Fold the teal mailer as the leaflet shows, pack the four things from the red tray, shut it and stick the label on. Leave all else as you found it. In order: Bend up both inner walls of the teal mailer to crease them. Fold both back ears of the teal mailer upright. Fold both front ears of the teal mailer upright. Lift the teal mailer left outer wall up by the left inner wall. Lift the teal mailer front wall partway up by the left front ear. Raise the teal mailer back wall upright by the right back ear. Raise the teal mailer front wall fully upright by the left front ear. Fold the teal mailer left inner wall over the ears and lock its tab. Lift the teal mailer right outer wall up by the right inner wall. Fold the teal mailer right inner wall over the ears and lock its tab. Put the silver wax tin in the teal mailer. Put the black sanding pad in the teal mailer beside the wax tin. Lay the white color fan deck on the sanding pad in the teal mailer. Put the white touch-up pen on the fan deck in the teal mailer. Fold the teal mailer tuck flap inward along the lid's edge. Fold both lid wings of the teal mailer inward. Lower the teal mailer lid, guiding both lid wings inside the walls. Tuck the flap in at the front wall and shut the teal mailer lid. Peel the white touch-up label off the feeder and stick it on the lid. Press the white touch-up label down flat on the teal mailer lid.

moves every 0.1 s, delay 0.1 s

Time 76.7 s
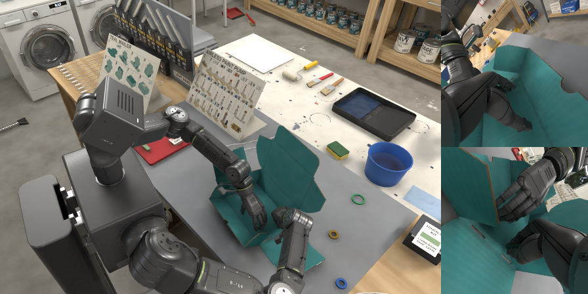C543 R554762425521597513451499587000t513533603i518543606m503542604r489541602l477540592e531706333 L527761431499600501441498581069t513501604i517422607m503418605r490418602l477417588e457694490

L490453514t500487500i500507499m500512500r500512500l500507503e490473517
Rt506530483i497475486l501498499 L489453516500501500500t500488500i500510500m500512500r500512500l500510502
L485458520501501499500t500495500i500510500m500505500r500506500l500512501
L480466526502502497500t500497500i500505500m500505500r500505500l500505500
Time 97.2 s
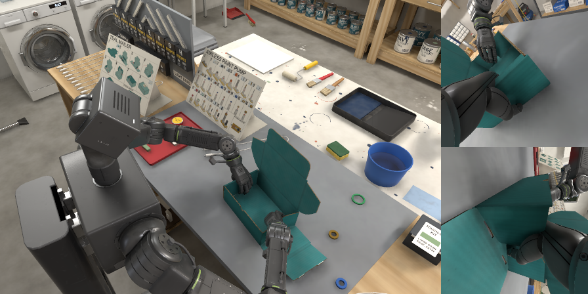C543 R553764426554578532449500586000t513533603i517543606m503542604r490540602l477539592e525713324 L519765469502600502445499583009t513470603i518451603m503446604r490449602l476447592e435708495

Lt501490497r499500500
Lr500501500
hold
Lt501495498
L498517500t500500501r500499500l501500500
Lt500501500i500499500m500499500r500498500l500499500
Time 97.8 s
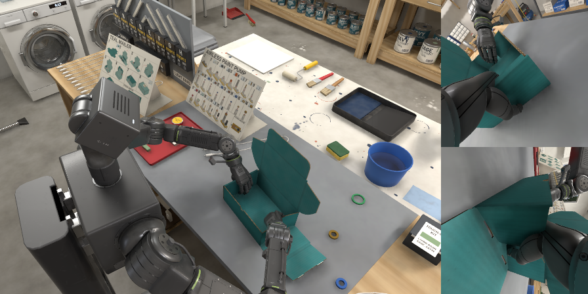C543 R553764425554578532449500586000t513533603i517543606m503542604r490540602l477539592e525713324 L519765469502600502445499583010t512471603i517451604m503446604r490449602l476447592e435708495

Lt500501500i500498500r500497500l500498500
Lm500501500
L497517501
hold
hold
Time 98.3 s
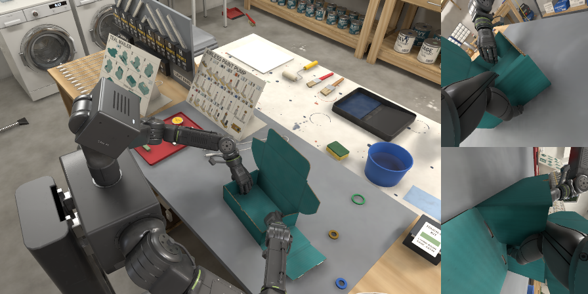C543 R553764425554578532449500586000t513533603i517543606m503542604r490540602l477539592e525713324 L519765469503600502445500583013t512474603i517449604m503446604r490446602l475445592e435708494

L496517502t500501499i500498500m500498500r500498500l501498500
L495518503
hold
Lt500502501i500498501r500498500l501497500
Lt500504501i500496501m500498501r500497500l501496500
Lt500504501i501496501l502496500
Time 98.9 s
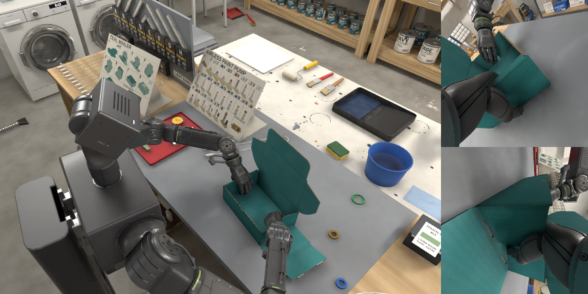C543 R553764425554578532449500586000t513533603i517543606m503542604r490540602l477539592e525713324 L518765469503600502445500583017t512476603i517446604m503445604r490443602l475442592e435708495

Lt500503501i501496501m500498501
Lm500498501
hold
Lt501501500
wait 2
R501508501t502517493i499489495m501497498r500498499 L496513502
R501506501t499500500i500499500m500499500r500499500l499500500 L496509502
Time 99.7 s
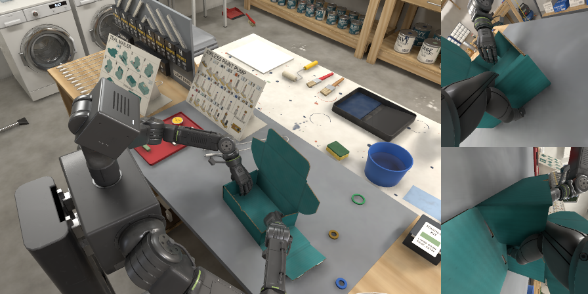C543 R553764425554578532449500586000t513533603i517543606m503542604r490540602l477539592e525713323 L518765469503600502445500583026t513480604i518442605m503442605r490441602l476439592e435708495

R501503501t500499500i500501500m500501500r500501500l500501500 L497506501
R501501501t500499500i500501500m500502500r500502500l499502500 L497504501
R501500500t501499499i500504500m500503499r500503500l500503500
R501496500t501499499i500505500m500503500r500503500l500503500
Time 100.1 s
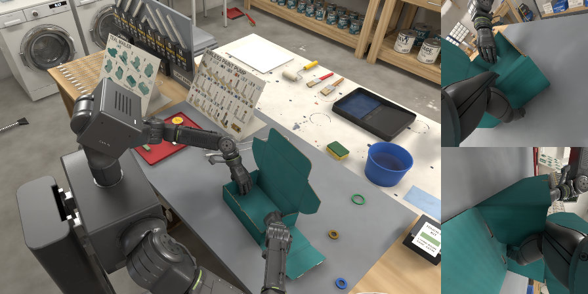C543 R553764425555577532449500586001t512530604i517544606m503543604r489541602l476540592e525713323 L518765469501600502445499583026t513480604i518442605m503442605r490441602l476439592e435708495

R500480500501500501500t500493500i500513500m500510501r501508500l500512501
R499463500500501505500t500485501i500519498m500513501r500517500l500519500 L497505501
R498458498499501511500t500481501i500516499m500516501r500516500l500518500
R497465496497502516500t500489500i500510499r500510500
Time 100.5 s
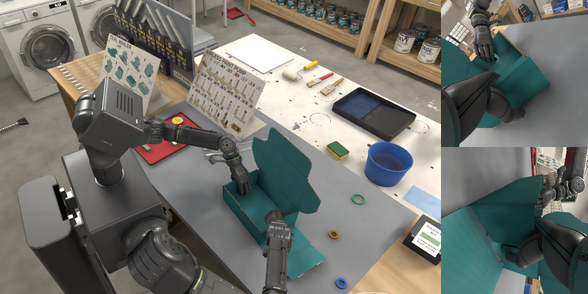C543 R553759425554578533449499586018t513523604i517554606m503553605r490550602l476552593e525711321 L518765469501600501445499583026t513480604i518442605m503442605r490441602l477439592e434708495

R497474495496502520500t500498500r500507500l501507499
R497479496496502522500
R497481496496502523500l501503500
R496482496496502523500
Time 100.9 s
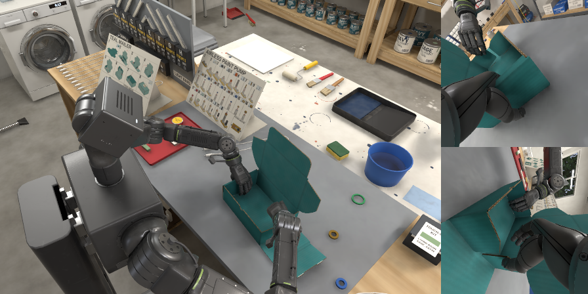C543 R552749424539588528452493588037t513514604i517563605m503563605r489563603l476565591e529706321 L518765469501600501445500583026t513480604i518442605m503442605r490441602l477439592e434708495

R496482495496502523500m501500500
R496482495496503523500
R497482494496503523500
R500483491497504522500
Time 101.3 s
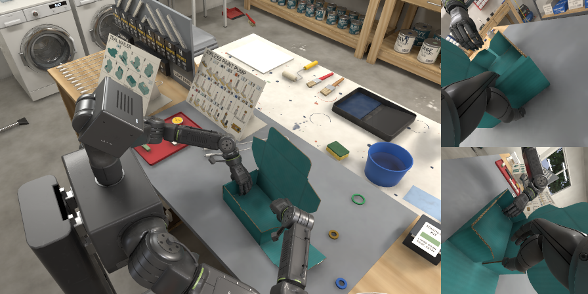C543 R550743422515596524457485589037t513515604i517564605m503563605r489564603l477566592e531703323 L518765469501600501445500583026t513480604i518442605m503442605r490441602l477439592e434708495

R511487479500506519500e500493490
R522491465504510514500e495493476
R533497453507513509500e489494465
R535500450508514506500e486496464
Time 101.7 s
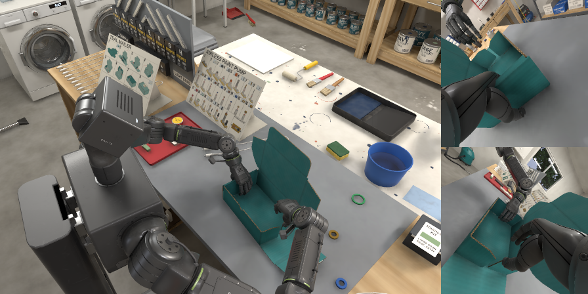C543 R552739416495597522467477592037t513515604i517564605m504563605r489564603l477566592e531701320 L518765469501600501445500583026t513480604i518442605m503442605r490441602l477439592e434708495

R527502463506511503500
R515501480
hold
hold
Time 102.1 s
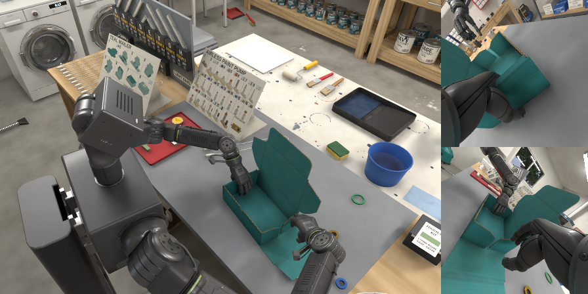C543 R562739403493595530481469593037t513515604i517564605m504563605r489564603l477566592e528700310 L518765469501600501445499583026t513480604i518442605m503442605r490441602l477439592e434708495

hold
hold
hold
hold
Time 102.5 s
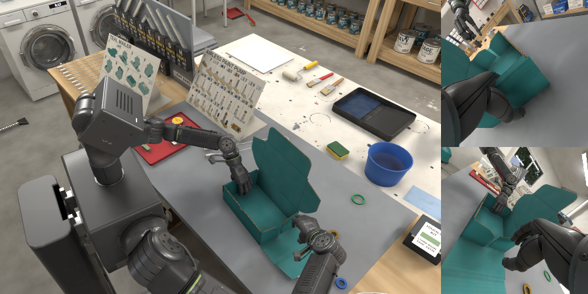C543 R562739403494595531481469593037t513515604i517564605m504563605r489564603l477566592e527700310 L518765469501600501445500583026t513480604i518442605m503442605r490441602l477439592e434708495

R499501501
hold
hold
hold
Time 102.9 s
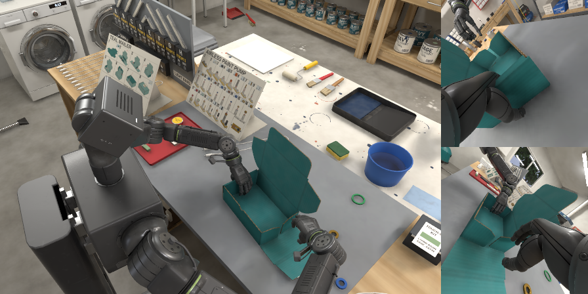C543 R562739403494595530481469593037t513515604i517564605m504563605r489564603l477566592e527700310 L518765469501600501445500583026t513480604i518442605m503442605r490441602l477439592e434708495

hold
L498504500t500496500i500505500m500505500r500504500l500505500
L498503500
L498503500499499501500i500505500m500505500r500504500l501505500
Lt500497500i500505500m500505500r500505500l501505500
Lt500497500i500505500m500505500l501505500
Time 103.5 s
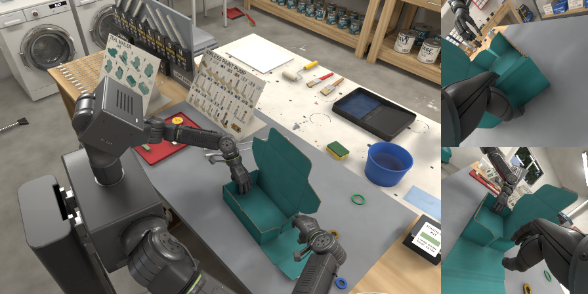C543 R562739403494595530481469593037t513515604i517564605m504563605r489564603l477566592e527700310 L518765469501600501445499583018t513477604i518447605m503446605r490445602l476444592e434708495

Lt500497500i500505500m500505500r500505500l500505500
L498505501t500497500i500505500m500505500r500505500l501505500
L498507501t500496500i500505500m500506500r500505500l501505500
L498510501i500501499m500501499r500505500l501505500
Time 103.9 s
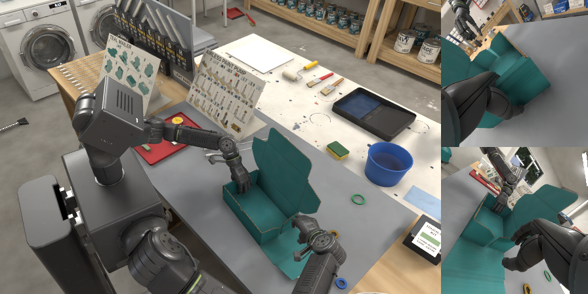C543 R562739403494595530481469593037t513515604i517564605m504563605r489564603l477566592e527700310 L518765469501600501444499583009t513474604i518452606m503451606r490451602l476450592e434708495

L497512501t500494498i499504498m500502498r500507500l500505500
L497513501t502480492i499510495m500505497r500503499l501501500
L497515501t504469484i499517492m501509495r501506498l501503499
L497516501t504467482i499517492m501509496r501507497l502503499
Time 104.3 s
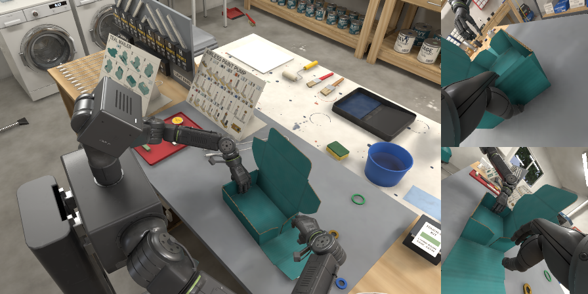C543 R562739403494595531481469593037t513515604i517564605m504563605r489564603l477566592e527700310 L518765468502600501444500583005t513473604i517455605m503454605r489454603l476454592e434708495

L497516501t504467482i499517492m501509496r501506498
hold
hold
hold
hold
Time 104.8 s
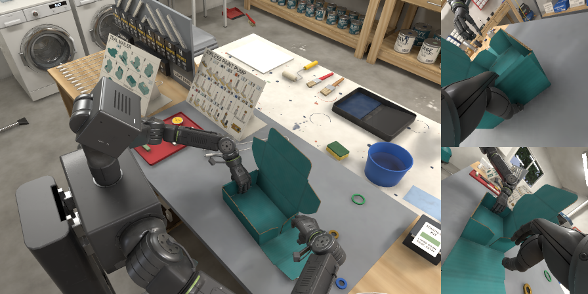C543 R562739403494595531481469593037t513515604i517564605m504563605r489564603l477566592e528700311 L518765469502600502445500583003t513472604i518456605m505455605r490455603l476455592e435708494

hold
Lt497499498
Lt495517499
L496516502
Lt497512499
Lt499505500
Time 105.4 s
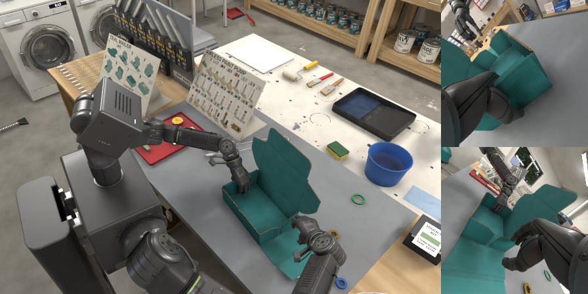C543 R562739403494595531481469593037t513515604i517564605m504563605r489564603l477566592e528700310 L519766468503600501444500583010t510483603i517461603m505459603r490458601l477457591e435709494

Lt502497501r500501499
hold
hold
hold
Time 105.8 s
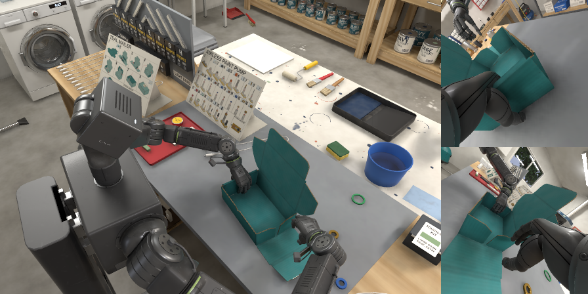C543 R562739403494595531481469593037t513515604i517564605m504563605r489564603l477566592e528700310 L519766468503600502445500583012t510486604i517463602m504461602r490459601l476457591e435709494

hold
L495515503
L495516503
L495517503
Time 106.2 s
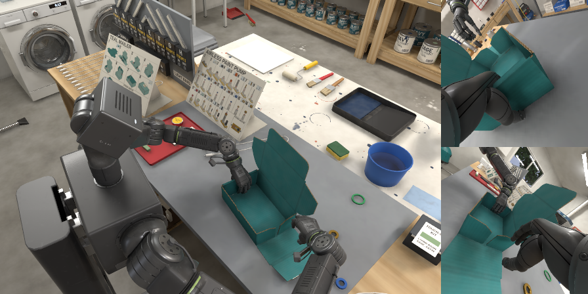C543 R562739403494595531481469593037t513515604i517564605m504563605r489564603l477566592e528700311 L519766468503600502445500583010t511485604i517463602m504461602r490459601l476457591e435709494

Lt502494500
L495517503t504490500
Lt505488499
Lt505488499
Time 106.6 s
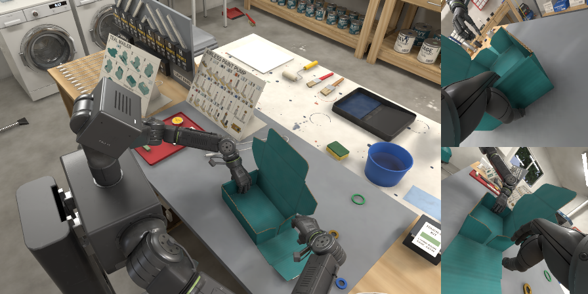C543 R562739403494595531481469593037t513515604i517564605m504563605r489564603l477566592e528700311 L519766468503600502445500583006t512480604i517463602m504461602r490459601l476457591e435709494

Lt504489498
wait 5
R503502495t500505500i501495500m500495500r500494500l500496500 L496512502498501504500t501501500i499505497m500501499l501500500
R505505489501500500500 L496507502498503504500t500499500i500501500m500501500r500501500l501500500
R507507483501501500500i500495500m500495500r500494500l500496500 L496504502t500501500i500499500m500499500r500499500l500499500
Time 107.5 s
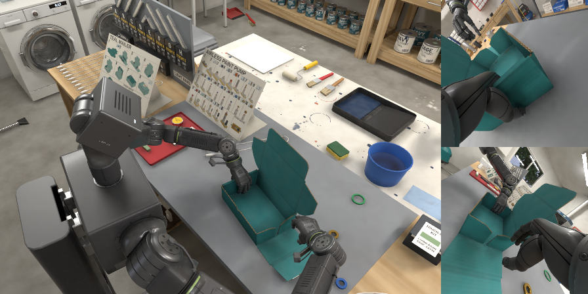C543 R562739402494595531481469593032t513517604i518561605m504561605r489561603l477564592e528700310 L519766468503600502446500584007t513480605i517462602m505460602r490459601l476457591e435709494

R507507480502501501500t499504500i500495500m500495500r500496500l500495500 L496501502t500501500i501499500m500498500r500498500l500498500
R507506479 L496497503497500502500t500502500i500498500m500498500r500497500l500497500
R506507479502501500500t500503500i500497500l500496500 L495493504496500501500t500503500i500498500m500498500r500497500l500497500
R506507479502501500500t501500500i500499500 L495484504495500500500t500507500i501484501m500486501r500487501l501488500
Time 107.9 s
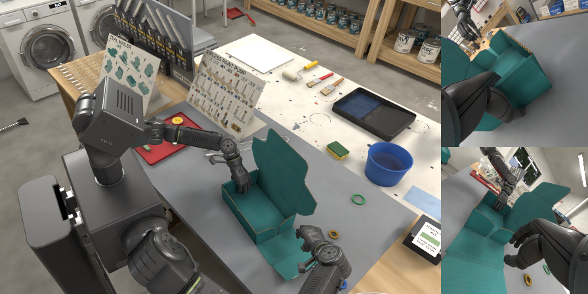C543 R565741396493594532482467593022t512521604i518556605m504555605r489556603l477559592e526700307 L518766469501600501448500585011t513482605i517459603m505458603r490457601l476455591e435708494

R506507479502501500500t501508498i500495499m500497499 L496473504495500499500t500511499i501476501m500485501r500484501l500481501
R506507478502501500500t500501500i500499500m499500500 L498459502498500499500t500507500i500481501m499483502
R506508478502501500500t500505499i500497499m500499499 L500451499501499501500t500501500r500490500l501490500
R506511479t501511497i500494498m500497499 L506451487505499504500t500496500m499494501l501496499e513476509
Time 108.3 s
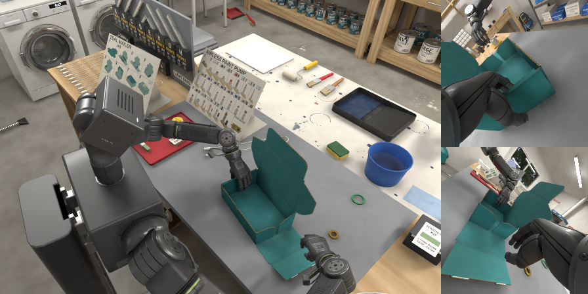C543 R568744389494594535483465592016t513525604i518553605m503554605r489555603l477557592e523700304 L517757470502600497448504585039t513491604i518437605m504441605r490441602l476437592e433706496

R506512482502501500500t499499501i500502501m500501501 L513457475508497506500t500495500i500500501e526478502
R505516484i500504501m500502501 L520475463510496507500t500496500r500498500l500499500
R503518488t499493502 L523494457511496507500m500499500
R501521492 L520518462508497505500
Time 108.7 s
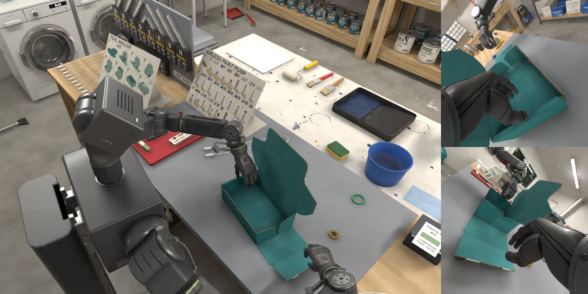C543 R570748383494593537484463591016t513526604i518554605m503554605r489555603l477557592e522701302 L522744462496600506445493583037t513486604i518436606m504437605r490436602l477434592e439700498

R500523495 L514538472
R499523498500501500500e502508508 L509552481502499501500
R498522500e501508508 L505554487
R498515501 L502541492
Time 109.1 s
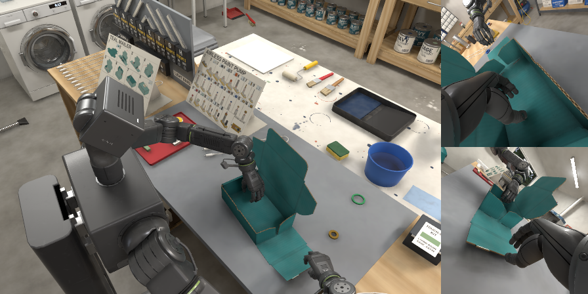C543 R570756382494593537485462591018t512524604i518555605m503555605r489555603l477557592e521704304 L527758452491599511444486582036t513485604i518437606m504436605r490436602l477434592e449705490

R499508500500500500500
hold
L499502500500500499500
hold
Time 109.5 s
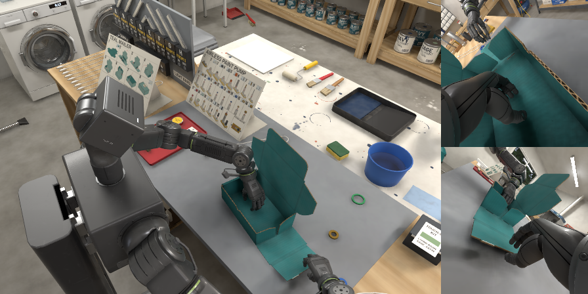C543 R571758381494593537485462591018t512524604i518555605m503555605r489555603l477557592e521705305 L528764451491599511444486582036t513485604i518437606m504436605r490436602l477434592e450707488

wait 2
L498499500
L497499500
hold
R498498500
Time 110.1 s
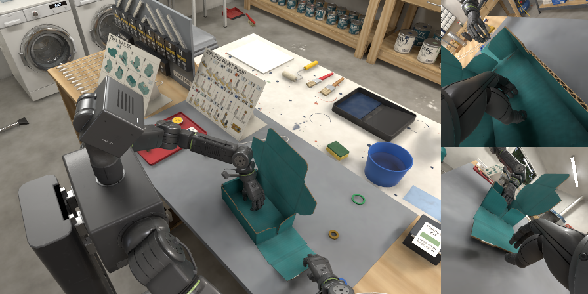C543 R571758382494593537485462591018t512524604i518555605m503555605r489555603l477557592e521705305 L527764451492599511444486582036t513485604i518437606m504436605r490436602l477434592e449707488

hold
hold
hold
R496509505 L499505500
R493518509 L498510501
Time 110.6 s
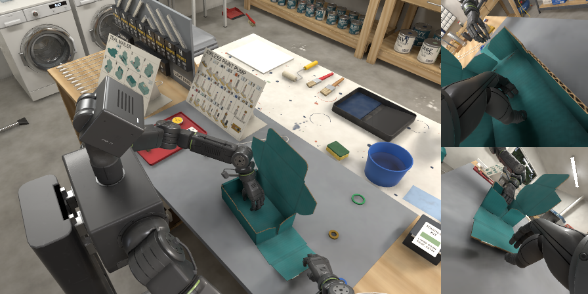C543 R570758381494593537485462591018t512524604i518555605m503555605r489555603l477557592e521705305 L527764451492599511444486582036t513485604i518437606m504436605r490436602l477434592e449707488

R491521513 L498512501
R491516513 L498512501
R492509513 L498513502i500498500
R494502512
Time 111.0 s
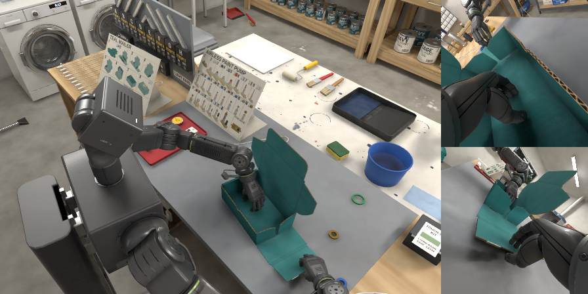C543 R568764384494593537485462591018t512524604i518555605m503555605r489555603l477557592e520708307 L528765451493599511444487582035t513485604i518439605m504437605r490436602l477434592e449708487

R493492513497498499500 L497513503i500496501
R492481515494496499500t501503500 Li500495502m500497502
R490473518492493498500t501505499 Li500493502m500496502
R489470521491492498500 Li500492503m500495503
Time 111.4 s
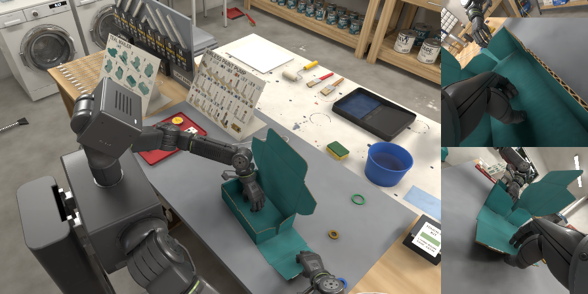C543 R566762388494593535483464592021t512521605i518555605m503555605r489555603l477557592e521708308 L528766450493599510444488582033t513485604i518440603m504439604r490436602l477434592e449709487

R487472524490492498500t501503500 Li500492503m499494503
R486476526490492498500t501502500 Li500491503
R486482527490492498500t501502500 Li500490502m499494502
R487488524492492497500 Lm500493502
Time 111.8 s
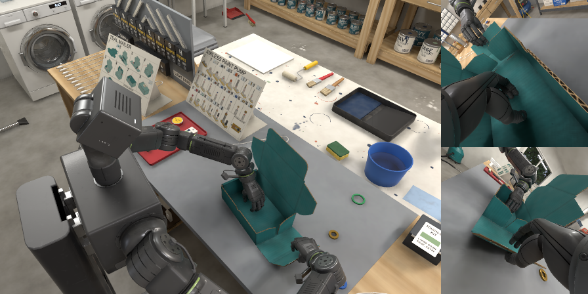C543 R562754394494597524474475593018t513524605i518555605m503555605r489555603l477557592e525704310 L528765451494599509444489582033t513485604i517440605m503439605r490436602l477434592e449708487

R490494511499494497500e505496504 Li500489502
R494499498505495497500 Lm500493502
R499505488507497498500 Li500488502
R503507486 Li500488501m499492502
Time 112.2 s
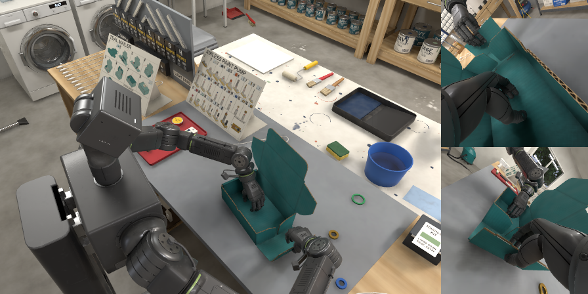C543 R559751399495598520466480592020t512523605i518555605m503555605r489555603l477557592e527702312 L528765451493599509444489582034t513485604i518439605m503438605r490436602l477434592e449708487

R504506490t502504499 Li500487501
hold
Li500486501
R501501500 Lm500492502
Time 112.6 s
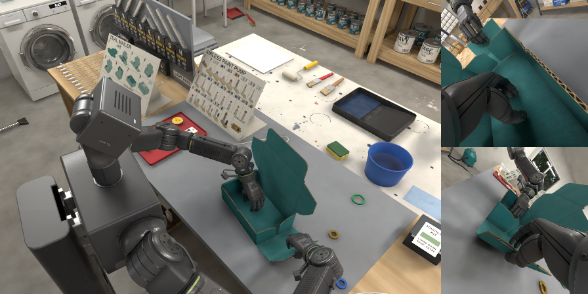C543 R559753395496597524465476590017t513525604i518555605m503555605r489555603l477557592e526703310 L527765451494599509444489582035t513485604i517439605m503437605r490436602l477434592e449709487

Li501486501
Li501485501
Rt500499500i500496500m500495500r500494500l500495500
Rt499498500
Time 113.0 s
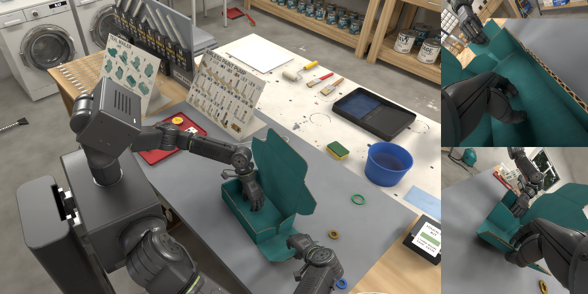C543 R560753395496597524465476590017t513526604i518555605m503555605r489555603l477557592e526703309 L527765451494599509444489582035t513485604i518438605m504437605r490436602l477434592e449708487

Ri500495500m500495500r500494499l500494500 Li500484501
Ri500495500m500494500r500494499l500494500
Ri500495500m500495500r500494500l500494500 Li500484500m499492501
Ri500495500m500494500l500494500 Li500484500
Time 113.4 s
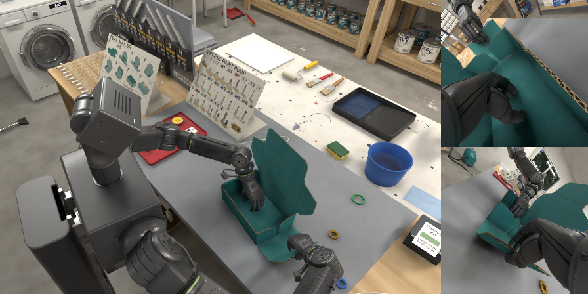C543 R559753395496597524465476590014t513523604i518549605m503549606r489548602l476550592e526703309 L527765451494599509444489582035t513485604i518438605m504436605r490436602l477434592e449708487

Ri500495500m500495499r500496500 Li500483500
Rt500501500i500497500m500499499r500496500l501496500 Lm499493502
Rt501510498i499496498m500499499
Rt502522493i499491495m500496498r500498500 Li501483501
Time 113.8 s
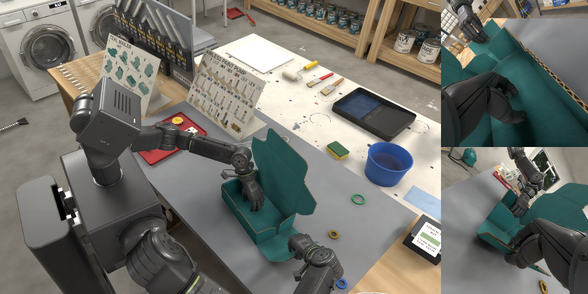C543 R559753395496597524465476590008t512523604i518544606m503543605r489543602l476544592e526703309 L527765451493599509444489582036t513485604i517437605m503436605r490436602l477434592e449709487

Rt504532485i499486492m500493496r501495498
Rt504531484i499488493m501493496r501493497
R501499501500500500500t505531483i499486493m501491495l500497500
R501498501t505531484r502492496
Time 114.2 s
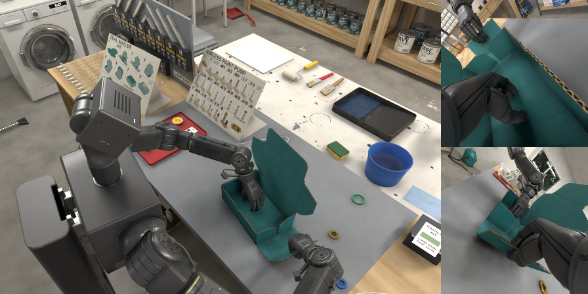C543 R559753395496597524465476590000t512529603i517539603m503542604r489543603l477542592e526703309 L527765451494599509444489582036t513485604i517437605m503436605r490436602l477434592e449708487

R501494502 Li501483501m499494503
R499489505l501497499
R496482510498501499500 Li501482500
R492476517494501498500
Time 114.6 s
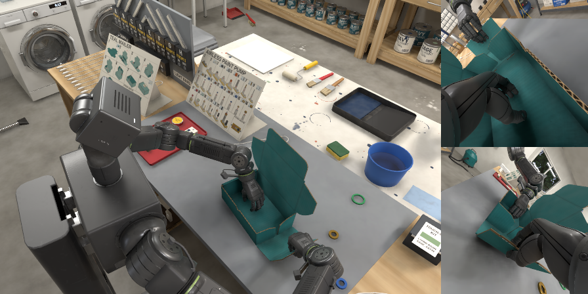C543 R559751396496597525464476590000t512529603i517539603m503542604r489542603l477541593e526702309 L527765451494599509444489582036t513485604i517437606m503436605r490436602l477434592e449708487

R490474522489501496500
R488477524485500495500
R488482524482500494500 Li501481500m500494502
R489484524481501493500
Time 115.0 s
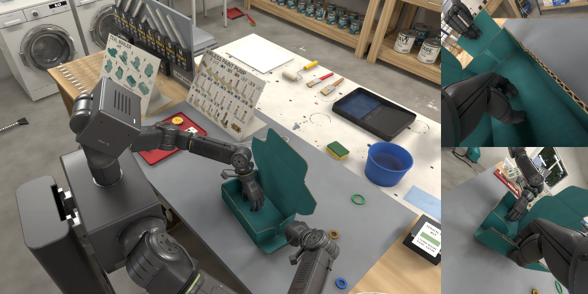C543 R556744401500599515463486592000t512529603i517538603m503541604r490542603l477541593e529699312 L527765451494599509444489582036t513485604i517438605m503436605r490436602l477434592e449708487

R489487524480501493500t505532483i499488494m501493497r501494497 Li501480500
R488489526480501492500m501494497e518485536 Li501480500
R487491527480501492500i499488493e519480540 Lm499494502
R487492528479501492500e518477544
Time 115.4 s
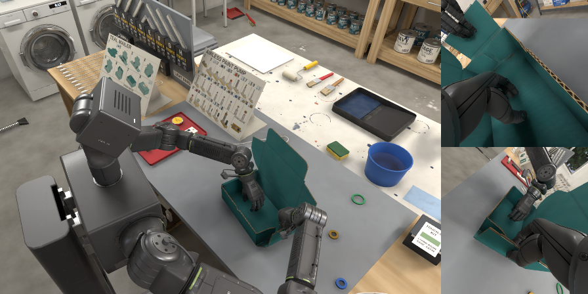C543 R552739407508599494463509592000t512529604i517538604m504540604r489541603l477541592e534695321 L527765451494599509444489582036t513485604i518437605m504436605r490436602l477434592e449708487

R486494529483501494500e516476544
R484495533489501496500e512477540 Li501480499
R484497532e509478534 Li501479499m499495502
R486500528e506481526
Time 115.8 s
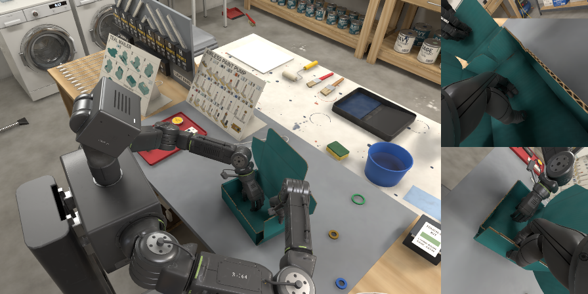C543 R548736416516595475464529589000t512528604i517538603m504540604r489541602l478541592e539688335 L527765451494599509444489582036t513485604i518437605m503436605r490436602l477434592e449709487

R491502520e504485518
Ri499489494
R499501505t506533482 Lm499496502
Rr501495498
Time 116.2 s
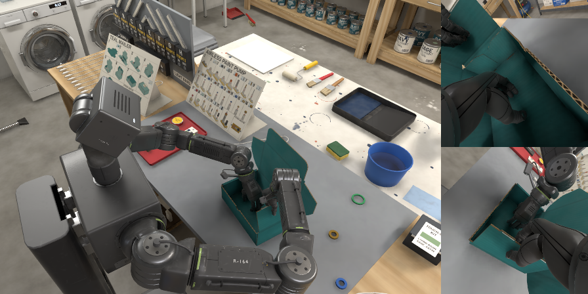C543 R544736423517595473464532588000t512528604i517538603m504540604r489541602l478543593e541682343 L527765451494599509444489582037t513485604i518437605m503435605r490436602l477434592e449709487

Rl499495498 Lm499496502
hold
R501500501501502501500t504526489i499492496m500496498r501496498l500497499
R504498496506505504500t501509497i500497498m500499499r500498499l500499500 Lm499497503
R507495491512508507500t500499500i500501500m500501500r500501500l500501500 Li501479500
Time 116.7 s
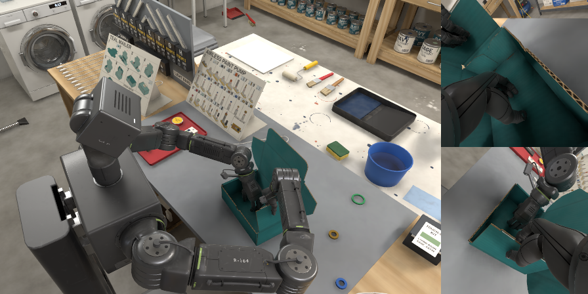C543 R544736423517595473464531588000t513528604i518538603m504540604r489542603l478543593e541682343 L527765451494599509444489582036t513485604i518437605m503435605r490436602l477434592e449709487

R510493486517511509500t500499500m500501500r500501500l499502500
R512492483519511509500t500499499i500502500m500502500r500502500l500502500
R513494480521510509500t500500499i500503500m500503500r500503500
R514496478521507509500t501497499i500509501m500508500r500507500l499508500
